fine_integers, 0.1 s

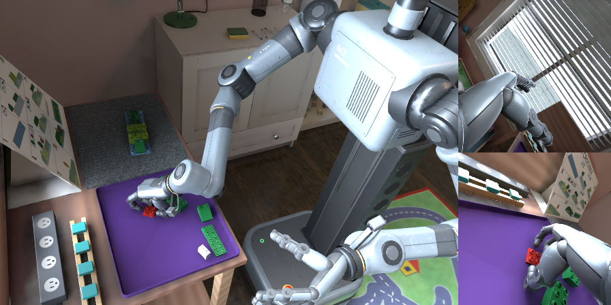R 628 -69 2, 5 -4 -100, 73 -68 6, 26, tips 17 17 108, 27 75 109, 6 44 75, -13 40 67. L 498 320 296, 78 -62 2, -62 -78 8, 96, tips 17 13 122, 29 -106 123, 6 -107 125, -18 -107 121. Base. Camera 731 543 849, -34 -63 -70, -92 38 10
62834,-6942,245,28333,12325,419,2585,1710,1730,10754,2657,7528,10923,560,4401,7472,-1311,4023,6651,49825,32002,29617,18078,-5504,18021,9600,1685,1263,12196,2906,-10598,12349,560,-10691,12459,-1799,-10702,12099,0,0,0

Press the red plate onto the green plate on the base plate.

62819,-7007,115,28337,12320,415,2499,1722,1850,10763,2661,7371,10921,560,4405,7395,-1313,4023,6662,49811,32005,29598,18078,-5505,18020,9600,1683,1261,12196,2905,-10594,12350,560,-10686,12460,-1800,-10705,12098,0,-1,0
